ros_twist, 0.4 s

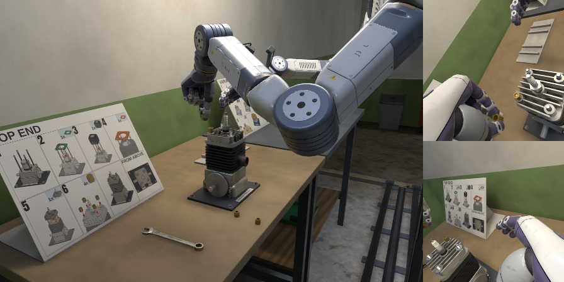R 490 -161 252, -8 82 -57, 100 9 0, 96, tips 15 -20 119, 21 114 120, 4 115 121, -13 115 118, -28 112 97. L 543 97 263, 0 0 -100, -62 79 0, 1, tips 15 -35 125, 16 -58 125, 7 -45 64, -10 -42 56, -22 -42 51. Base. Camera 269 975 469, 26 -92 -29, -96 -28 0

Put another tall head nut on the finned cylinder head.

right_twist: {linear: {x: 0.000, y: 0.000, z: 0.000}, angular: {x: 0.00, y: 0.00, z: 0.00}}
right_gripper: {position: 0.096}
right_thumb: {thumb_x: 0.000, thumb_y: 0.000, thumb_z: 0.000}
right_index: {index_x: 0.000, index_y: 0.000, index_z: 0.000}
right_middle: {middle_x: 0.000, middle_y: 0.000, middle_z: 0.000}
right_ring: {ring_x: 0.000, ring_y: 0.000, ring_z: 0.000}
right_little: {little_x: 0.000, little_y: 0.000, little_z: 0.000}
left_twist: {linear: {x: -0.028, y: -0.016, z: 0.001}, angular: {x: 0.00, y: 0.00, z: 0.72}}
left_gripper: {position: 0.000}
left_thumb: {thumb_x: 0.000, thumb_y: 0.000, thumb_z: 0.000}
left_index: {index_x: 0.000, index_y: 0.000, index_z: 0.000}
left_middle: {middle_x: 0.000, middle_y: 0.000, middle_z: 0.000}
left_ring: {ring_x: 0.000, ring_y: 0.000, ring_z: 0.000}
left_little: {little_x: 0.000, little_y: 0.000, little_z: 0.000}
cmd_vel: {linear: {x: 0.000, y: 0.000}, angular: {z: 0.000}}
